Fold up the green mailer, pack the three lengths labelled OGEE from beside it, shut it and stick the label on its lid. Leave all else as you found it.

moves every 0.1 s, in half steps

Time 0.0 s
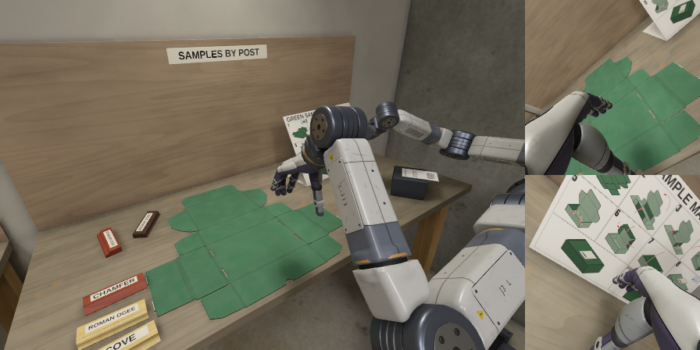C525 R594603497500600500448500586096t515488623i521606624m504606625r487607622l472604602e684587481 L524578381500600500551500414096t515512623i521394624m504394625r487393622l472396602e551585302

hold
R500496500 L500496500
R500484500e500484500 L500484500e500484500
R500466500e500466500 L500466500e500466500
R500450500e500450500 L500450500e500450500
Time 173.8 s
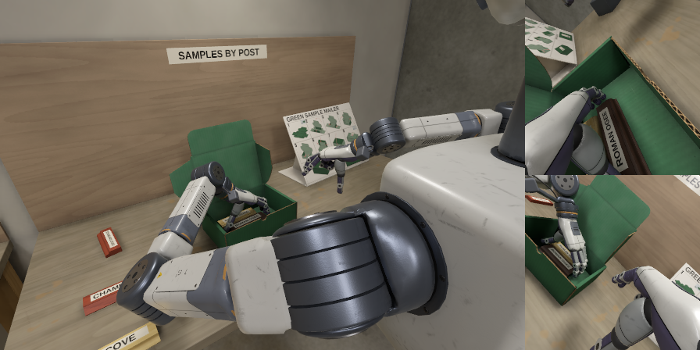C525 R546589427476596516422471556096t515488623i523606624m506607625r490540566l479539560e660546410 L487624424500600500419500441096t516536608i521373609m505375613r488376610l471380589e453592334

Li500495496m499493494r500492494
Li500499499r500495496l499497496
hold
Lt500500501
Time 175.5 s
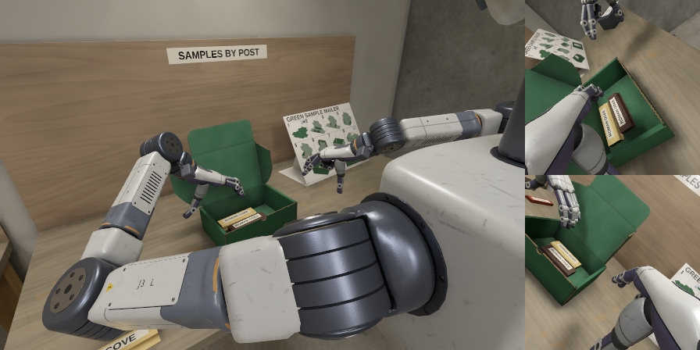C525 R546589426476596516422471556096t515488623i523606624m506607625r490540566l479539560e660547410 L466596403500600501420500441096t515537606i521370607m504370608r488369605l469375583e439578316

L424498437498466500500
L426500441500458500500
L430502442500456500500
L428502443500456500500
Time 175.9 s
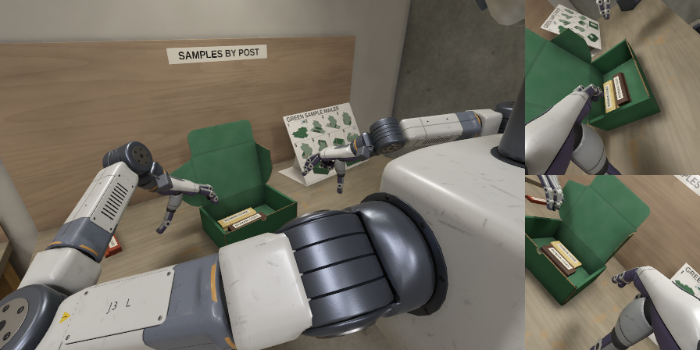C525 R546589426476596516422471556096t515488623i523606624m506607625r490540566l479539560e660547410 L451596391500600500436500423096t515537606i521370607m504370608r488369605l469375583e435571297

L428500445500456500500
L429500448500458500500
L427500461500456500500
L428502475500456500500
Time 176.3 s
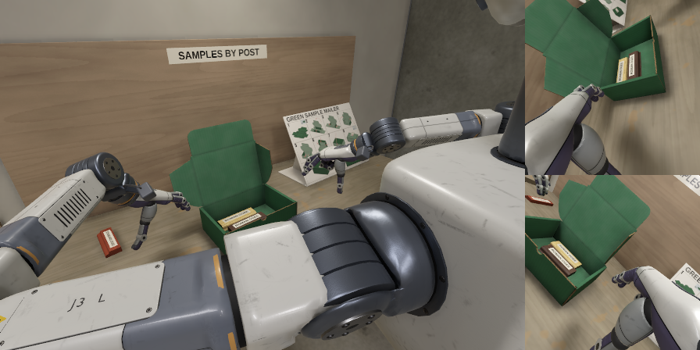C525 R546589426476596516422471556096t515488623i523606624m506607625r490540566l479539560e660547410 L438596382500600500461500408096t515537606i521370607m504370608r488369605l469375583e435550280

L425506493500456500500
L425508511500456500500
L422512527500456500500
L422512539500456500500e492610539
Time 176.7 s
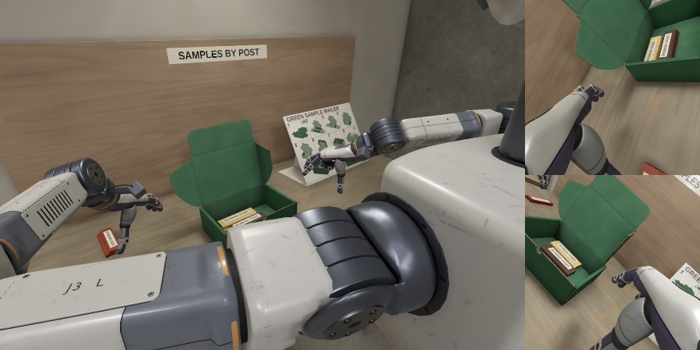C525 R546589426476596516422471556096t515488623i523606624m506607625r490540566l479539560e660547410 L423597383500600500489500401096t515537606i521370607m504370608r488369605l469375583e435548279

L423512545500456500500e496614556
L423510551498456502500e499594570
L423512551498458502500
L425512553498458502500
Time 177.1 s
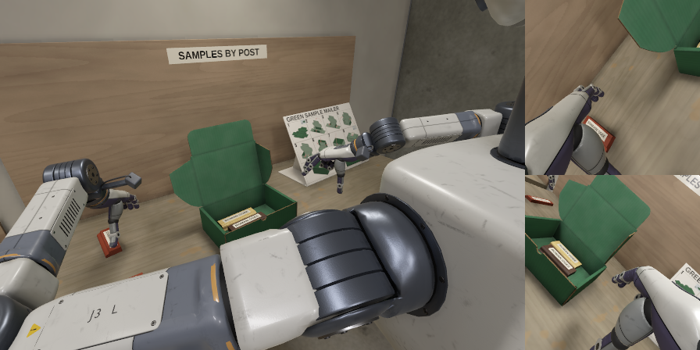C525 R546589426476596516422471556096t515488623i523606624m506607625r490540566l479539560e660547410 L409600392501600500518500402096t515537606i521370607m504370608r488369605l469375583e435567291

L425512553500456502500
L423510553500456502500
L421514551500456502500
L423518551500456502500
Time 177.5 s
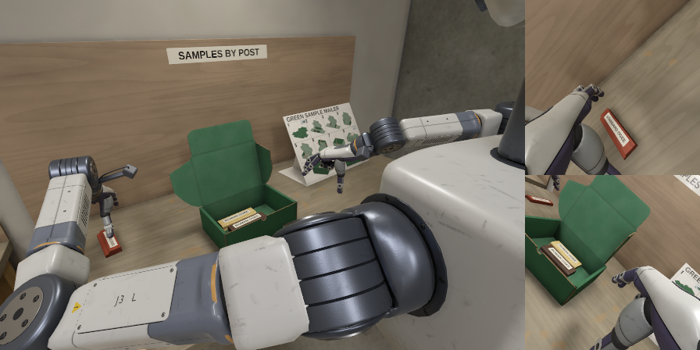C525 R546589426476596516422471556096t515488623i523606624m506607625r490540566l479539560e660547410 L394602402501600500545500411096t515537606i521370607m504370608r488369605l469375583e436573307

L433534546500462502500
L446556538500470502500
L463572524498480502500
L483574513
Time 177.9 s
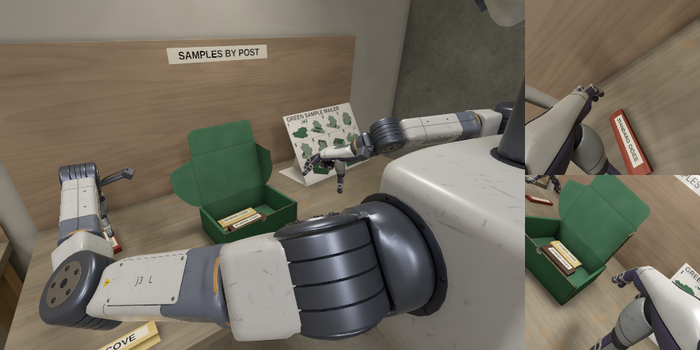C525 R546589427476596516422471556096t515488623i523606624m506607625r490540566l479539560e660547410 L383611409501600500563500422096t515537606i521370607m504370608r488369605l469375583e439576320

L496558504
hold
L500508500
hold
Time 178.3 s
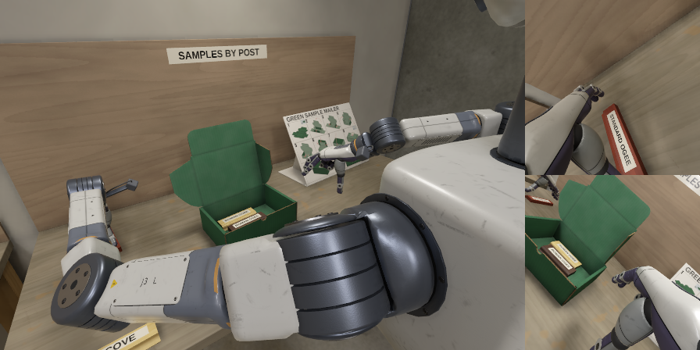C525 R546589426476596516422471556096t515488623i523606624m506607625r490540566l479539560e660547410 L383619409500600500564500423096t515537606i521370607m504370608r488369605l469375583e441579321

hold
L502524500t500496504i500506505m500506505r500506505l501504505
L502542500t500488510i500512510m500512510r500512510l502509511
L502542500t500488509m500512510r500512510
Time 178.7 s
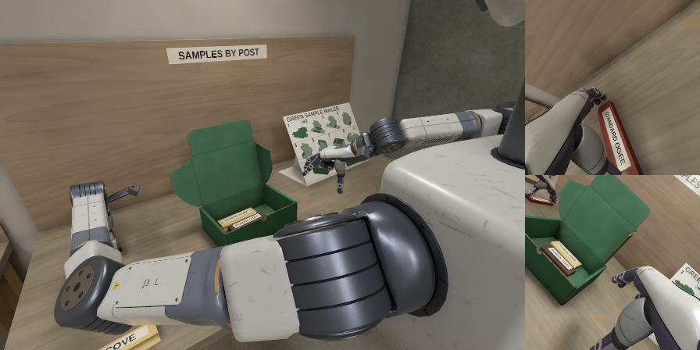C525 R546589426476596516422471556096t515488623i523606624m506607625r490540566l479539560e660547410 L383624409500600500564500423096t515529613i521379614m504378616r488378612l471382591e441580321

Lt500490506i500511508m500512508r500512509l501509509
Lt500496503i500507505m500508505r500506503l501506505
Lt500498501i500501500m500500499
L500504498500498500500t500498500i500501499r500501500
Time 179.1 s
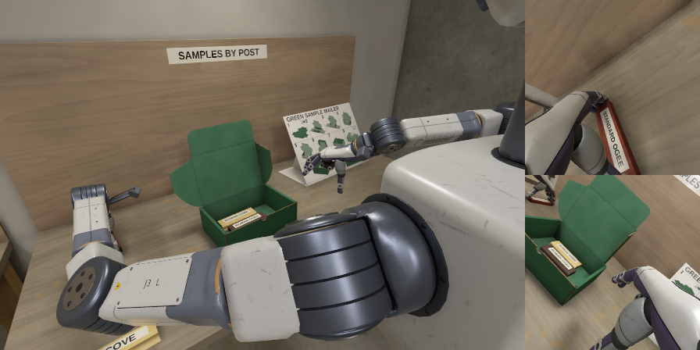C525 R546589426476596516422471556096t515488623i523606624m506607625r490540566l479539560e660547410 L383624410500600500564500423096t515527615i521382617m504383619r488385616l472389597e441581321

Lt500493503i500505502m500503501r500499500l500504503
Lt499491504i500507504m500505503
L500498500i500508504m500506502r500502501
L500478500500502500500t499493503m500507502r500504501
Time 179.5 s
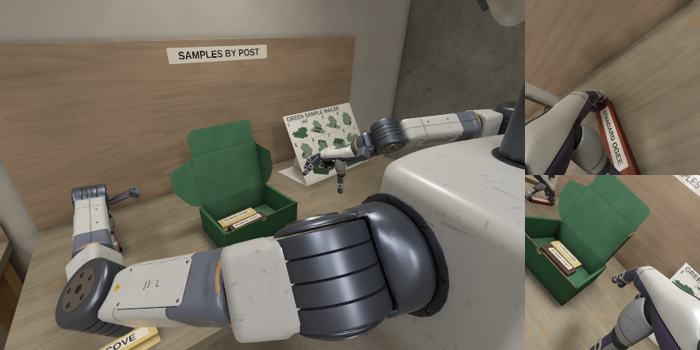C525 R546589426476596516422471556096t515488623i523606624m506607625r490540566l479539560e660547410 L383624409500600500564500424096t516523617i521381617m504382620r487384616l472393600e441581320

L504452498500504500500t499493503i499510504
L517418491500516500500t498492503m500508502r501503501
L535402482500528500500t497491503i499511505r501501500
L550400473500540500500t497490504m500508502
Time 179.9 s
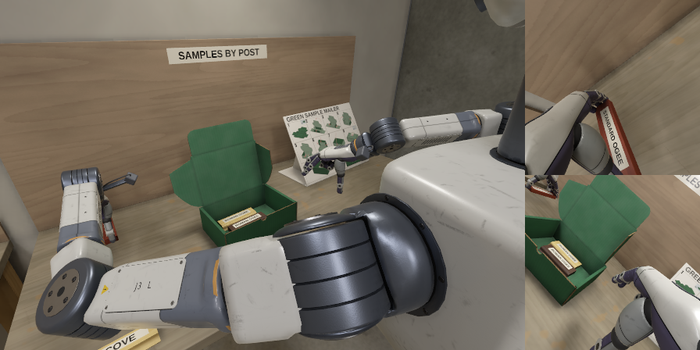C525 R546589427476596516422471556096t515488623i523606624m506607625r490540566l479539560e660547410 L387609407499600500555500416096t515523617i521382617m504382620r487385616l472393600e439577317

L562414468500544498500t498489504i499512505e482468443
L574438461500544498500e484470431
L587458454500544498500t500486505i499512505m500509502
L601476447500544498500
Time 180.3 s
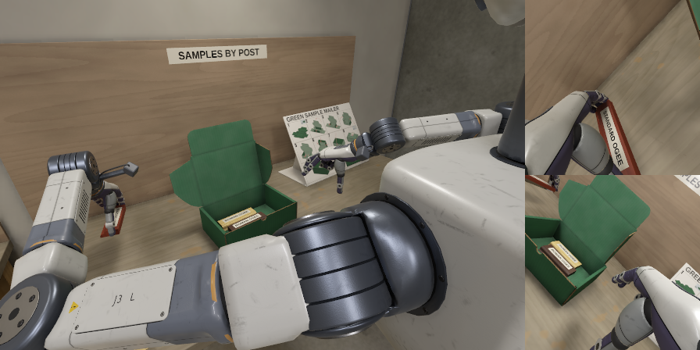C525 R546589427476596516422471556096t515488623i523606624m506607625r490540566l479539560e660547410 L401598399499600500529500404096t515524617i521382617m504383620r487385616l472393600e436572304

L607486445500544498500t499484505i499513505r502502501
L607492443500544498500
L607496443500544498500t499482506i499515505m500510502
L609496443500544498500t498481506r501503501
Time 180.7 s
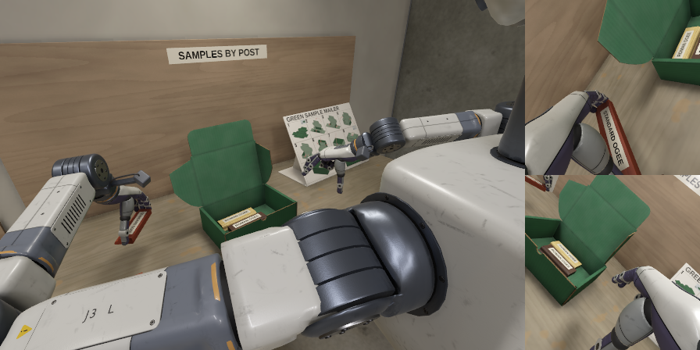C525 R546589427476596516422471556096t515488623i523606624m506607625r490540566l479539560e660547410 L421597388499600500500500400096t516523617i521382617m504383620r488385617l472393600e435563287

L611496445500546498500e509346429
L609494451500544498500t499479506i499516505m500511502r501504502e515356453
L608496461500544498500e516400471
L605496483500544498500
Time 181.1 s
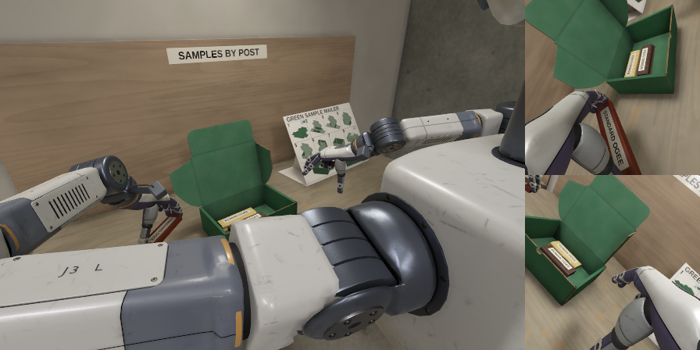C525 R546589427476596516422471556096t515488623i523606624m506607625r490540566l479539560e660546410 L441596380499600500472500404096t516523617i521383617m504383620r488386617l472393600e436538277

L600500504500544498500
L590500526500540498500t498479506i499516506r502505502e481632541
L577500541500536498500e486668569
L574498553500534498500
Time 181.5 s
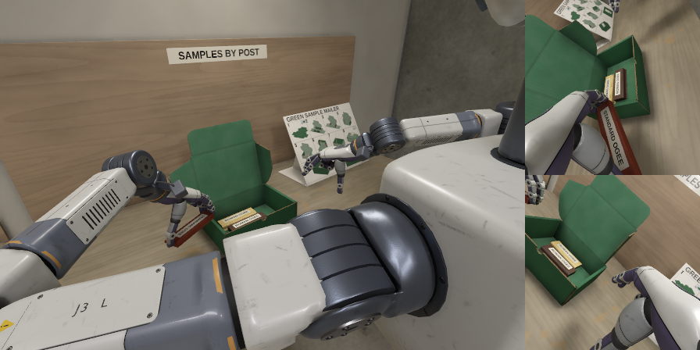C525 R546589426476596516422471556096t515488623i523606624m506607625r490540566l479539560e660547410 L458596384500600500448500415096t516523617i521382617m504383620r488387618l472393600e434556283

L582500563500538500500
L593500568500540500500
L599500574500542500500
L599502574500540500500
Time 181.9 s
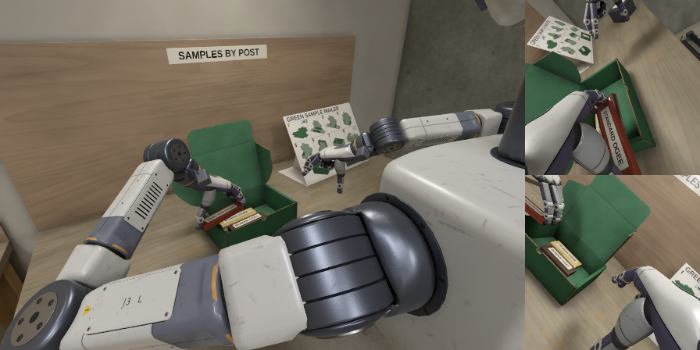C525 R546589427476596516422471556096t515488623i523606624m506607625r490540566l479539560e660547410 L476596397500600500428500431096t515523617i521382617m504383620r488388618l472393600e438578306

L601504574500534500500
L599512572500524500500
L593528568
L578554557
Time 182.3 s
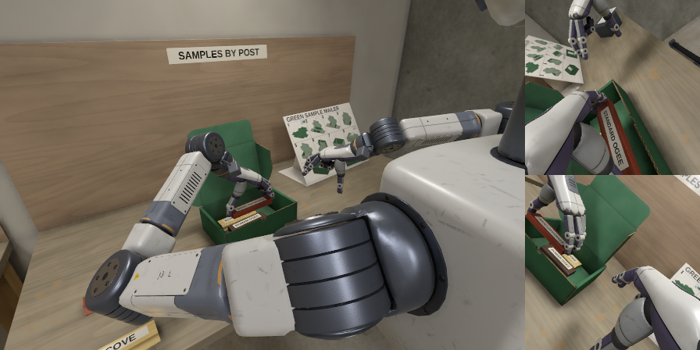C525 R546589427476596516422471556096t515488623i523606624m506607625r490540566l479539560e660547410 L494599410500600499419500442096t515523617i521382617m504383620r488388618l472393600e446585328

L550586537
L525602518i498517506m499512502
L506594504
L502576500
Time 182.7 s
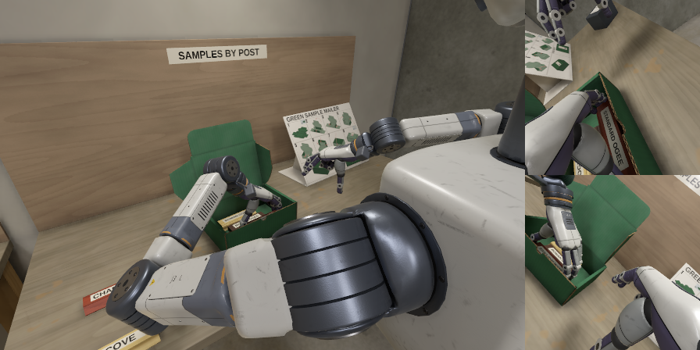C525 R546589426476596516422471556096t515488623i523606624m506607625r490540566l479539560e660547410 L499617413500600500419500442096t515523617i521382617m504383620r488388618l472393600e451592330

L498556500
L500540500
L500520500
hold
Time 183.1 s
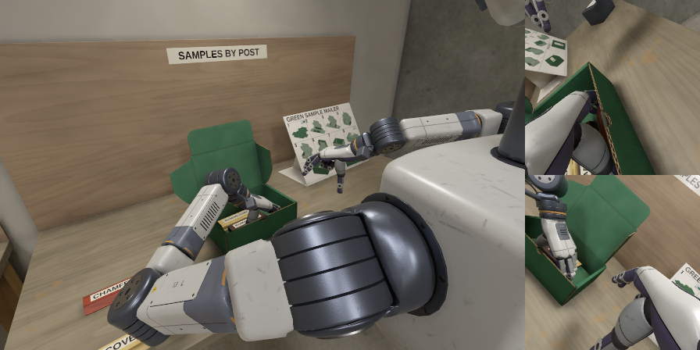C525 R546589426476596516422471556096t515488623i523606624m506607625r490540566l479539560e660547410 L499623413500600500419500442096t516523617i521383617m504383620r488388618l472393600e452595328

hold
hold
Lt504488505i499510504m500507502r502502501
Lt500498501i500502501m500501500r500501500
Lt499501499i500498499m500498499r500498499l500498499
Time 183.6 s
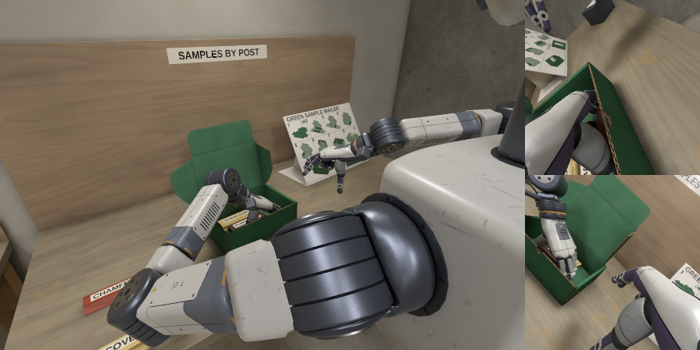C525 R546589426476596516422471556096t515488623i523606624m506607625r490540566l479539560e660547410 L499623413500600500419500442096t518524617i521382617m504383620r487388618l472393600e452595327

Lt498503498i500496497m500496497r500496497l500496497
Lt501507495i500493494m500492493r500488492l500490491
L500502500t498513487i499490490m500488489r501483487l497484484
L500500500t499509491i500492493m500491492r500488490
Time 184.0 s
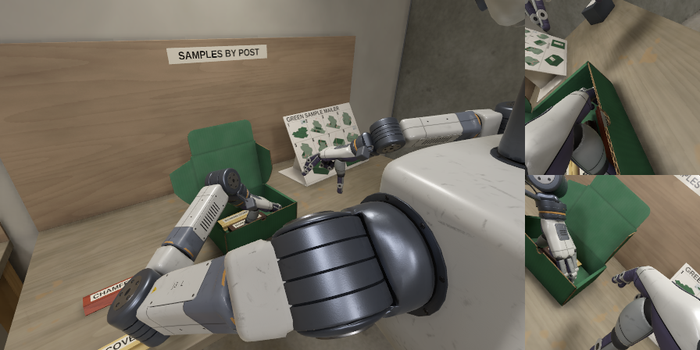C525 R546589427476596516422471556096t515488623i523606624m506607625r490540566l479539560e660547410 L499624413500600500419500442096t517533611i521374610m504373612r487375610l472383593e452595327

Lt499504496m500496496r500494495
Lt500500499
hold
hold
hold
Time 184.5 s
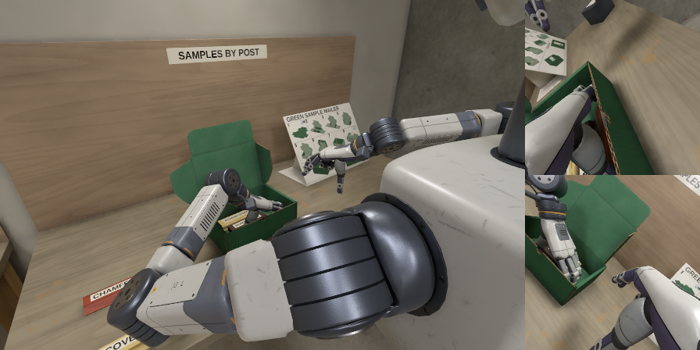C525 R546589427476596516422471556096t515488623i523606624m506607625r490540566l479539560e660547410 L499624413500600500419500442096t516536606i521370607m504369608r487369605l469375583e452595327

L500490500
L500468500
L500436500502500500500
L500406498508496501500
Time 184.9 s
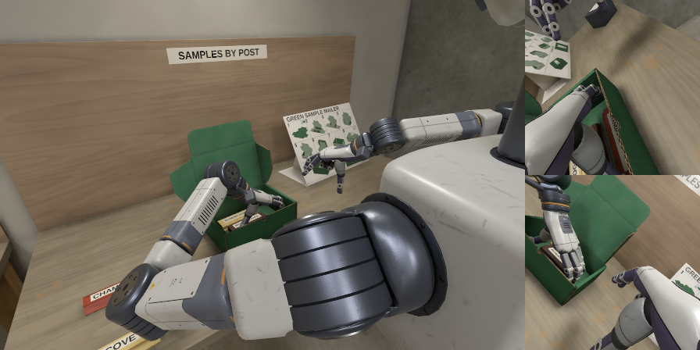C525 R546589427476596516422471556096t515488623i523606624m506607625r490540566l479539560e660547410 L499616413500600501419501442096t516536606i521370607m504369608r487369605l469375583e451594329

L490390493512492501500
L469394480516490501500
L440412466518490501500
L415440453518490501500
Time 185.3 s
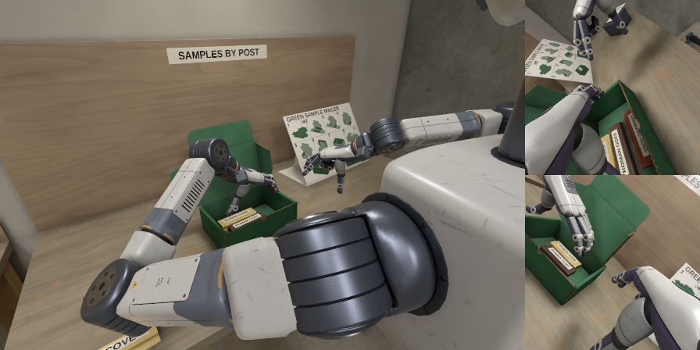C525 R546589427476596516422471556096t515488623i523606624m506607625r490540566l479539560e660547410 L492597410499599512423507437096t516536606i521370607m504369608r487369605l469375583e445587325

L398462446516490501500
L392476443514490501500
L390482443514490501500
L390484447514490501500
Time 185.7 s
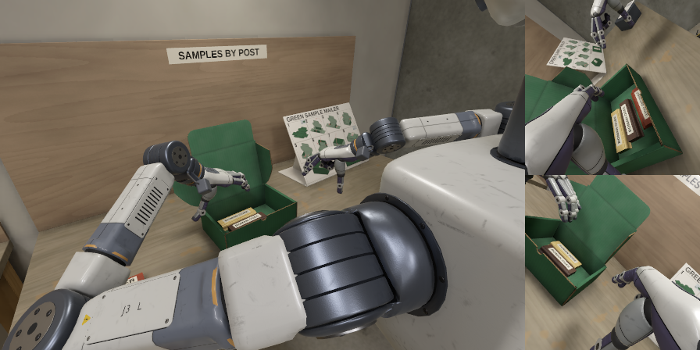C525 R546589427476596516422471556096t515488623i523606624m506607625r490540566l479539560e660547410 L471592400498598522427513433096t516536606i521370607m504369608r487369605l469375583e438579304

L387488451514490501500
L387490455514490501500e490422402
L391494459512492503500e494414410
L402494466512492503500e502452438
